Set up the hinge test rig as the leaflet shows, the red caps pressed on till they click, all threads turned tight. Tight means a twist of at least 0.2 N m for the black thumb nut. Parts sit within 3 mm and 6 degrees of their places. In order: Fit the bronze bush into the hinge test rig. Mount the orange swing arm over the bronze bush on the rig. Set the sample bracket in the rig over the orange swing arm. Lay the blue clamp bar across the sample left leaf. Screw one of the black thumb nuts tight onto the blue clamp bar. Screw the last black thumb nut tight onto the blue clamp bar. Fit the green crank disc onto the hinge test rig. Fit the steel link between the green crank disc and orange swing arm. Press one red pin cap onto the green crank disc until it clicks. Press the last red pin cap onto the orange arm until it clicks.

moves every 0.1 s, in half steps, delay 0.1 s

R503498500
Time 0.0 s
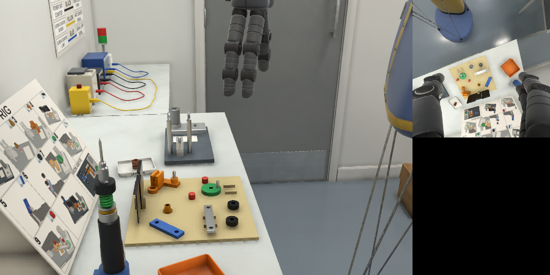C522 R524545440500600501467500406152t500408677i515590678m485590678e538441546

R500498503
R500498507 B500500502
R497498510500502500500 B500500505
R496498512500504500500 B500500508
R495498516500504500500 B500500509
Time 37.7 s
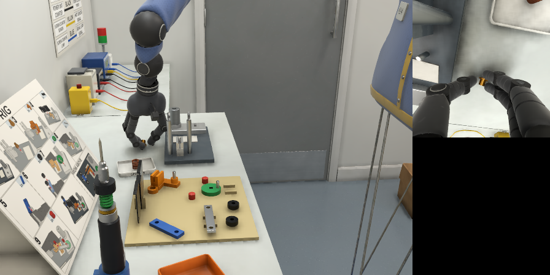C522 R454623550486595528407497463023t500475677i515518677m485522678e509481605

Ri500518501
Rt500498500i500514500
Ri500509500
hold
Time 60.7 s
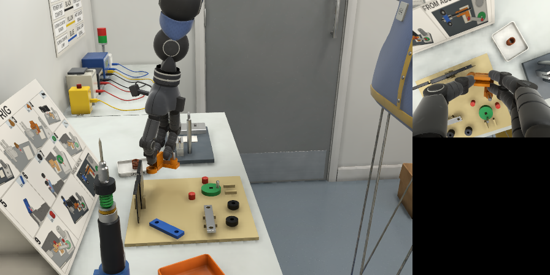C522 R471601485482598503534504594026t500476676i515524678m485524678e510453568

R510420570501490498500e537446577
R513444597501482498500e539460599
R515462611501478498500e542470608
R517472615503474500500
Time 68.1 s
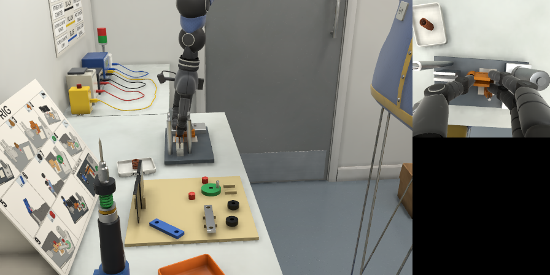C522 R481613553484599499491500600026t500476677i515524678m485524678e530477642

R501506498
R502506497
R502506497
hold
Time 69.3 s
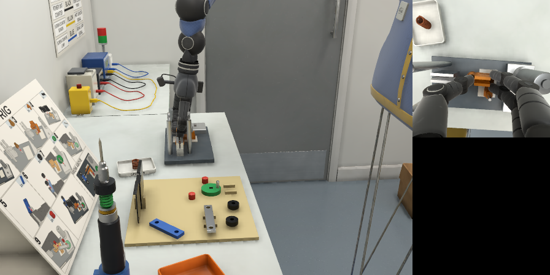C522 R481615552484599499490500600031t500473677i515528678m485527678e530478642

R501448498501502498500t500516495i500488497m500489497
R501418498501512498500t500516494i500488496m500488496e516452502
R500394493501524498500t500514495e517440498
R496390472501536496500i500488497e500440473
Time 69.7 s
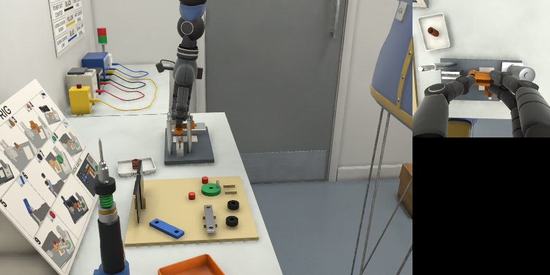C522 R481599552485599500500500600026t500477676i515526678m485525678e533468642

R492406444500544493500
R486442415500548493500
R480472396500550493500
R480492386499552494500e437502391
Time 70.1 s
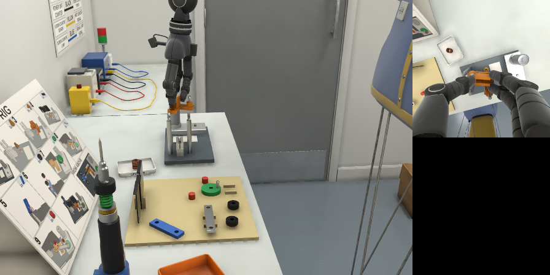C522 R479585539489599503530500595025t500478676i515526678m485526678e528461631

R479502384498554496500t500510496i500491497m500491498e441510391
R482508387498554496500t500490504i500504502m500504503e447514393
R484508394498552496500i500506503e459500395
R490506433497534498500e479492432
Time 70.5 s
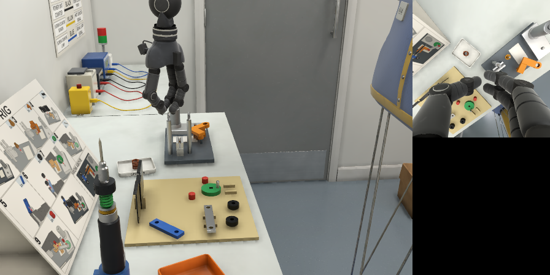C522 R473587511496600506570499572013t500482675i515518677m485518677e513461601

R498500479
hold
R503496502
hold
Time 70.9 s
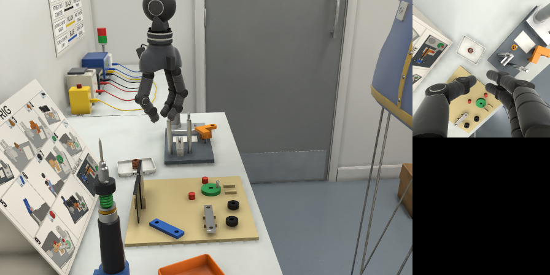C522 R473587509496600505573500568019t500479676i515520678m485520678e513460598

Rt500498500i500502500m500502500
R504496501500502500500t500490500i500509500m500510500
R510494510497504500500i500509500
R514492518492506501500
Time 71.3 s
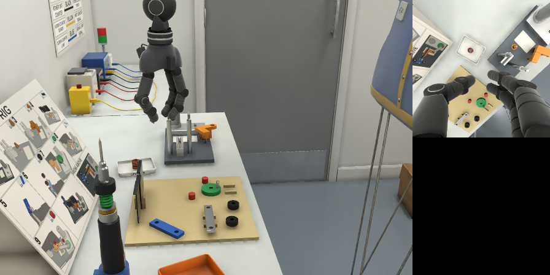C522 R473587509496600504574500567028t500473676i515524678m485525678e513460599

R516490525489510502500t500498500
R517488528489514502500
R521488528486514502500
R525488534480518503500
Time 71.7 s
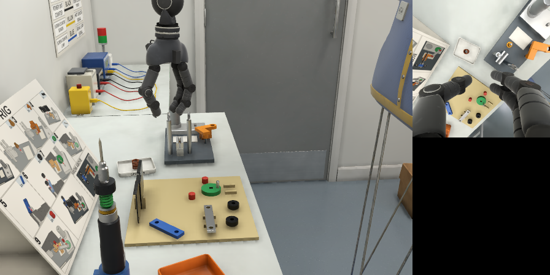C522 R477585516494600495580508560038t500469676i515529678m485530678e519463615

R527486538476522502500
R529486542473526502500
R529490544470528503500e573544627
R529492544468530503500e584538622
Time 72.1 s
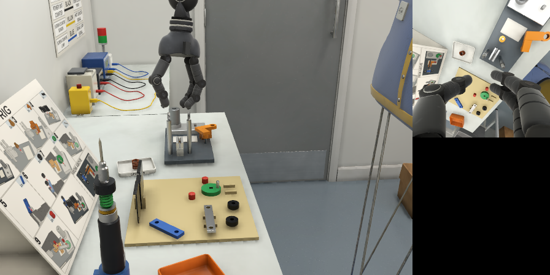C522 R483583525489597477589520540038t500469676i515529678m485530678e532470641

R531494543466530505500e592546618
R530494540466532505500e599560618
R532498541465534504500e607570614
R532500541465534504500
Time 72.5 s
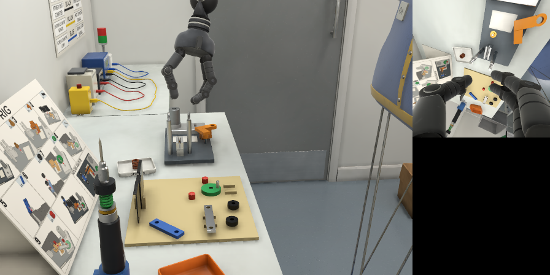C522 R489582534477588458595530511038t500469676i515529678m485530678e552481666

R532502541465532504500
R530504540464532505500
R530506540462534507500
R533508542461536506500
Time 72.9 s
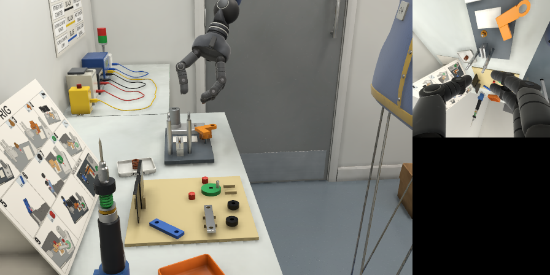C522 R494583542464575445593532482038t500469676i515529678m485530678e571493681

R535510543459538505500
R537512545458538506500
R537518547457540508500
R534522548458540509500
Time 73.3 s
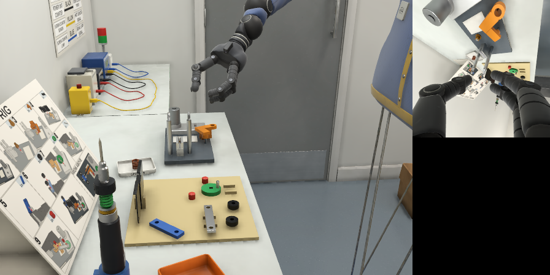C522 R501585552444556439582525448038t500469676i515529678m485530678e600507693

R532528544461538506500
R527536538464534505500
R520542530468530506500
R515546524472526507500
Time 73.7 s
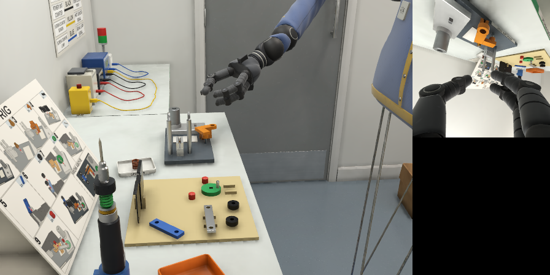C522 R507593562425536445561507421038t500469676i515529678m485530678e618515697

R511548516478522506500e456532489
R507548508482518504500e448538486
R502544504486516505500e457546488
R504538501492510504500e476544489
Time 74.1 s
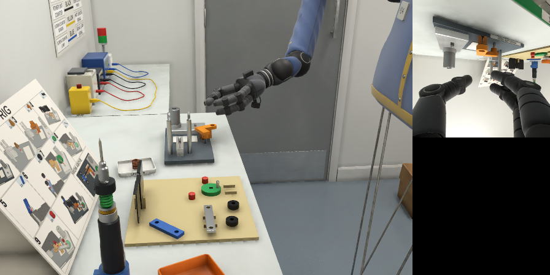C522 R508603565416526452549497413038t500469676i515529678m485530678e610523695

R503532500
R503526500
R501520498
R501512498
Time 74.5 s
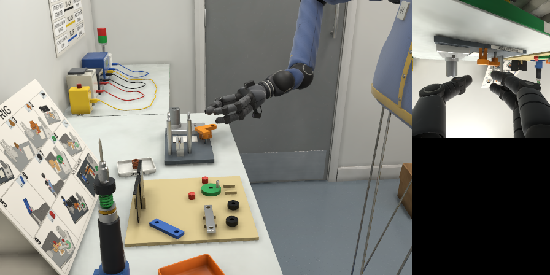C522 R509609566415525453548496412038t500469676i515529678m485530678e607528694

hold
hold
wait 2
R500502497
R500506497
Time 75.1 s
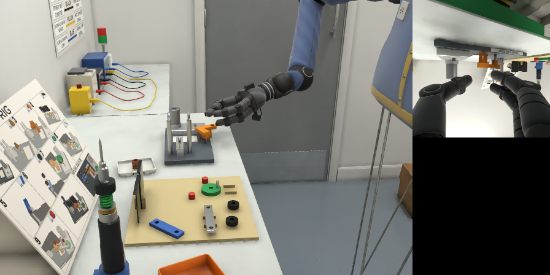C522 R509610566415525453548496412038t500469676i515529678m485530678e606528693

R499510494
R498514493
R498518493502502501500
R498518496
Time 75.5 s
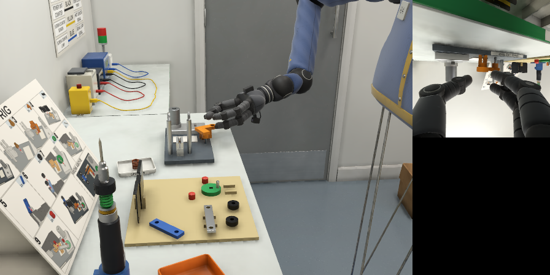C522 R508613565415525452548496412038t500469676i515529678m485530678e604530693

R500510497
hold
R502498497
hold
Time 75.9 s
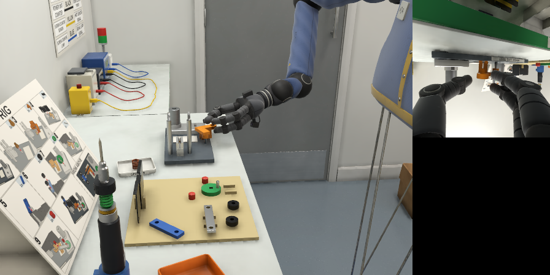C522 R507615565415524453547497412038t500469676i515529678m485530678e602532691

hold
R500502497
R498506496
R496506495
R496506495
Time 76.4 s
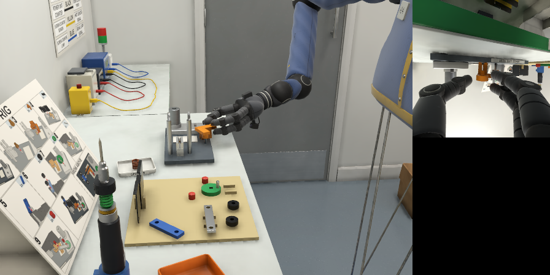C522 R507617564415524453547497412038t500469676i515529678m485530678e601533691

R496506495
R496506495
R495506494
R495504494
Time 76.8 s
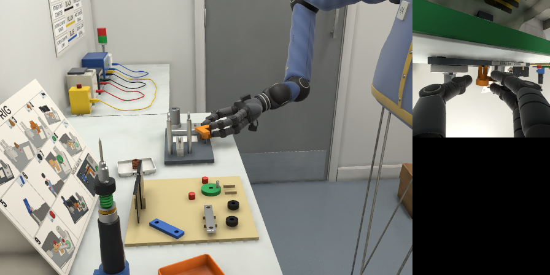C522 R505619563415524453547497412038t500469676i515529678m485530678e599535690

R495502494
R496502495
hold
hold
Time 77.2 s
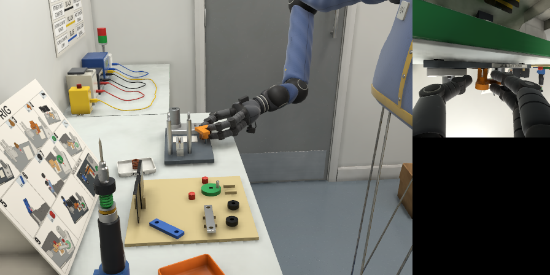C522 R504620563415524453547497412038t500469676i515529678m485530678e597536689

Rt500503500i500497500m500497500
Rt500504500i500495500m500496500
Rt500504500
Rt500504500i500495500m500496500
Rt500504500i500495500m500496500
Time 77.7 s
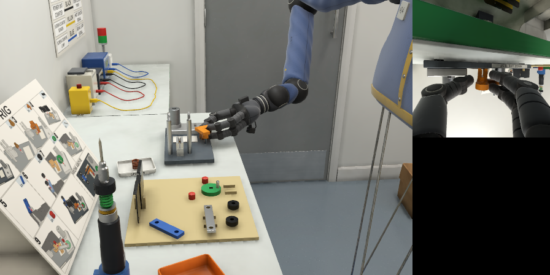C522 R504620563415525453547497412030t500473676i515525678m485526678e597536689

Rt500504500i500495500m500496500
Rt500504500i500495500m500496500
Rt500504500i500495500m500496500
Rt500504500i500499500m500496500
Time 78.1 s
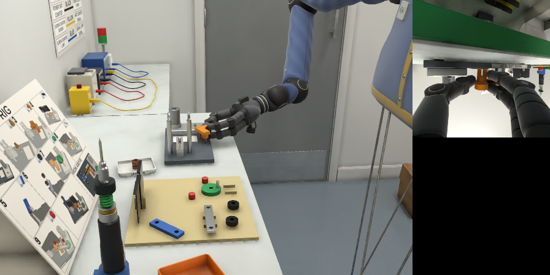C522 R504620563415525453547497412021t500478676i515520678m485522678e597536689

Rt500501500i500499499m500501500
Rt500505498i500495498m500497499
Rt500510496i500490497m500493498
Rt500514494i500488496m500489496
hold
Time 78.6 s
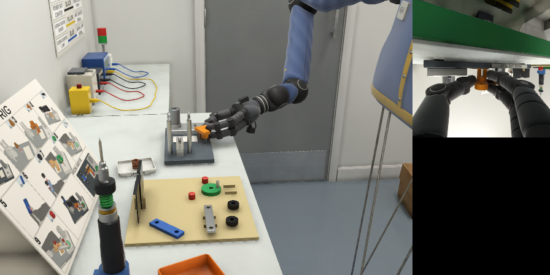C522 R504620563415524453547497412018t500479676i515519678m485521678e597536689

Rt500514495i500488496
Rt500513495m500490497
hold
hold
R501494498
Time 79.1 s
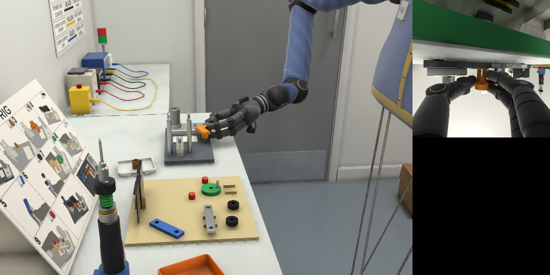C522 R504620563415524453547497412017t500480676i515518678m485520677e597536689

R501488498
R501484498
R501480498
R500476497e503486502
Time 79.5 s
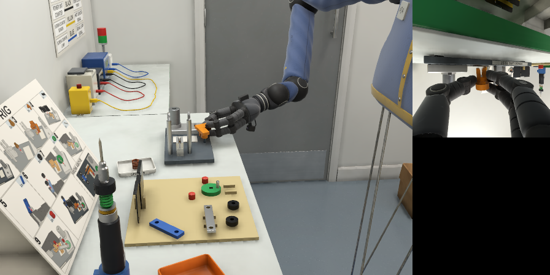C522 R504618563415525453547497412015t500481675i515518678m485519677e598535690

R500474497
R500472497i500488496
R501470498
R500468500497500500500
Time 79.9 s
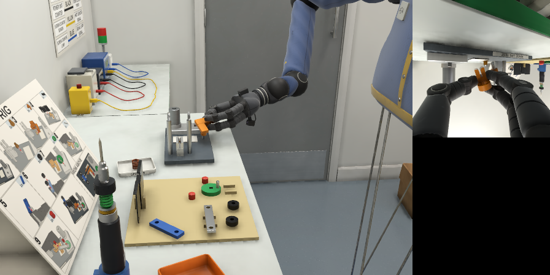C522 R503612563415525454547497412010t500483675i515517678m485514676e600531691

R498468506494502498500
R498470513480508490500
R498472519466512482500t500511496i500487495m500497499
R498474523454516478500
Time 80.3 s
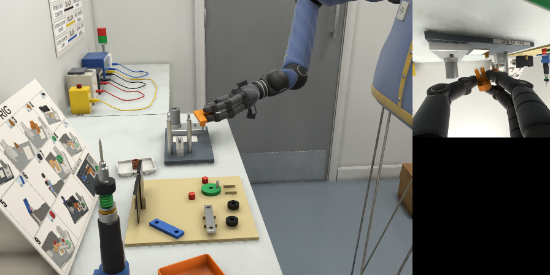C522 R503606565414524454543484411010t500483675i515517678m485514676e603529693

R497478528446520475500
R496482532440522470500
R495486534434524468500e524478508
R495488536427526468500
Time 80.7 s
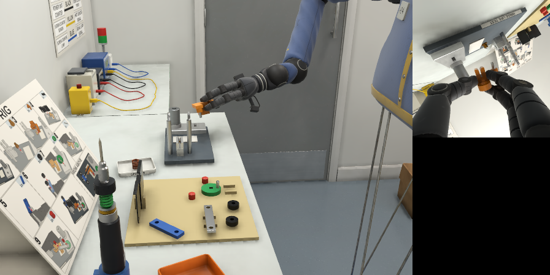C522 R502602572412524458521441422010t500483675i515517678m485514676e610525695

R494490538422528467500
R497494538421528466500
R495494536419528467500
R497496535418528469500
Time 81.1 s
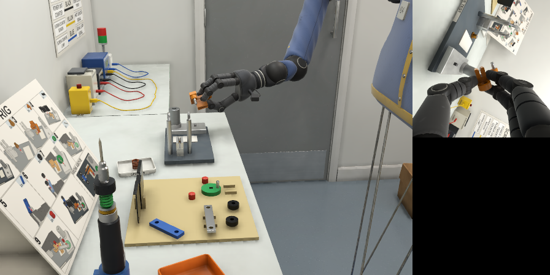C522 R500601581410523463488406469010t500483675i515517678m485514676e615522696

R496496532420528470500
R495498534420528470500
R495500536420528473500
R495502536419528475500
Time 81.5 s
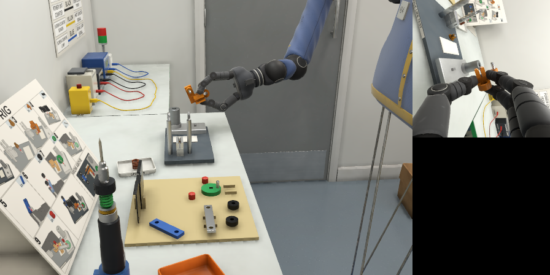C522 R499601589408523469466412533010t500483675i515517678m485514676e619521697

R492504534422526477500
R492508534426524479500
R492510531432522481500e500498500
R492514527438522483500e494498501
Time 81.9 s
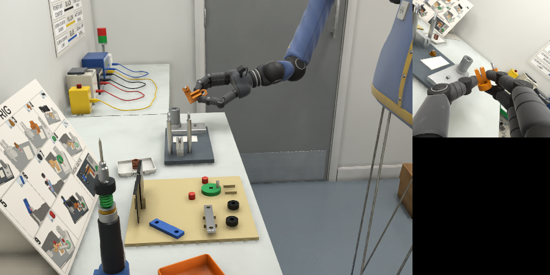C522 R497603597406522473465453581010t500483675i515517678m485514676e622520697

R490516523444520485500t500510496i500486494e488502499
R491522516451516489500e484506498
R490524510463512493500e481514496
R492524507476508495500
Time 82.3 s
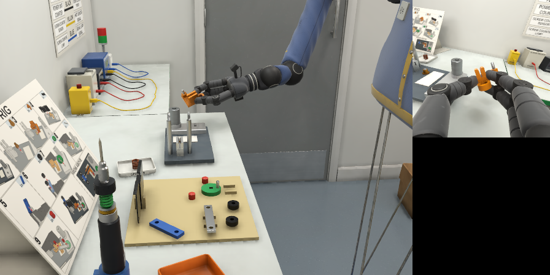C522 R494609603405522477475496597010t500483675i515517678m485514676e618522697

R494522505
R493520502
R494520501500502500500
R496518502
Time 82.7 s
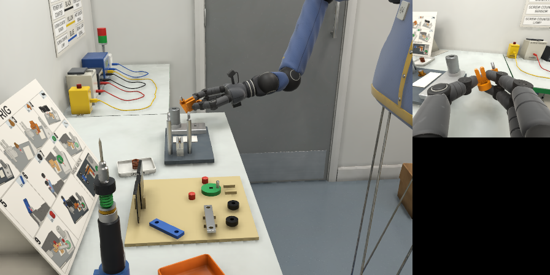C522 R492614604405522477477501597010t500483675i515517678m485514676e615524696

R496514502
R496510502
R497508500
R498504499
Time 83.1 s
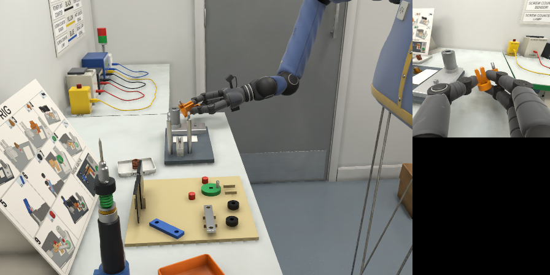C522 R491618605405522478477501597010t500483675i515517678m485514676e612526695

R501500498
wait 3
Ri500485494m500498500
hold
R501494498
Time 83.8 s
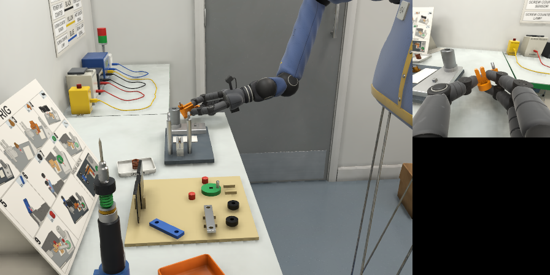C522 R491618605405522478478501597010t500483675i515517678m485514676e612526695

hold
hold
hold
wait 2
Re512506501
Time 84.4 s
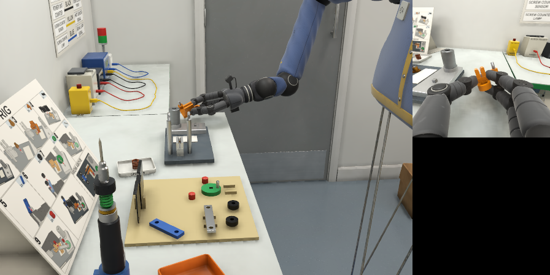C522 R491618605405522478478501597010t500483675i515517678m485514676e612526695

hold
Re512506501
hold
Re512506501
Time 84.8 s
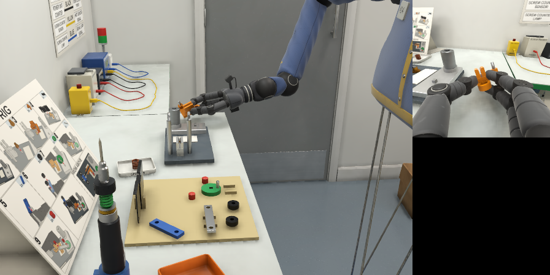C522 R491618605405522478478501597010t500483675i515517678m485514676e614527695

hold
Re516508502
hold
Re513504502
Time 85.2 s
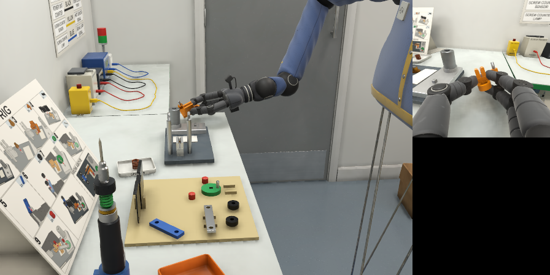C522 R491618605405522478478501597010t500483675i515517678m485514676e617529695

hold
Re512504501
hold
Re512506501
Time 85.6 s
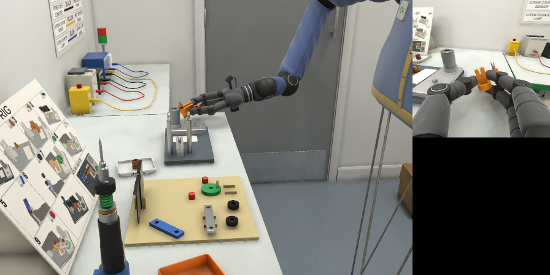C522 R491618605405522478478501597010t500483675i515517678m485514676e618530695

hold
Re513504502
hold
Re512504501
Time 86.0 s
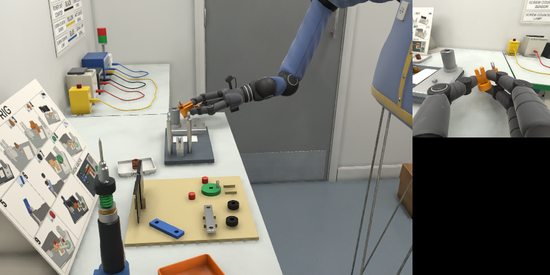C522 R491618605405522478477501597010t500483675i515517678m485514676e621532696

hold
Re512506501
hold
Re510506500
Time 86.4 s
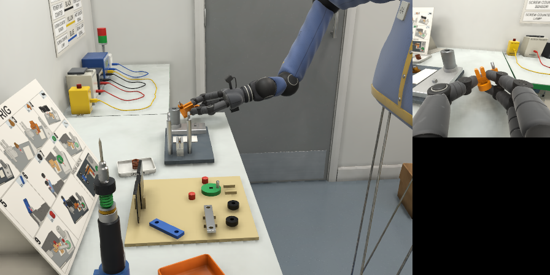C522 R491618605405522478478501597010t500483675i515517678m485514676e622533696

hold
Rt500509497i500484493e513508500
hold
Re513508500
